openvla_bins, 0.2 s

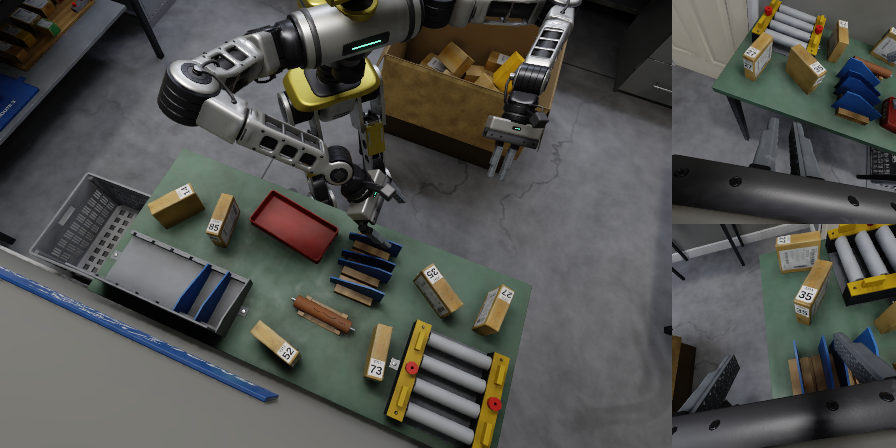R 129 -7 878, 61 52 60, -35 86 -38, 110. L 373 -117 895, -21 92 34, -97 -25 6, 14. Base. Camera 987, 4 -39 -92

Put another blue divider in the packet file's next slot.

118 130 127 128 130 132 255 126 130 127 128 128 129 33 128 128 132
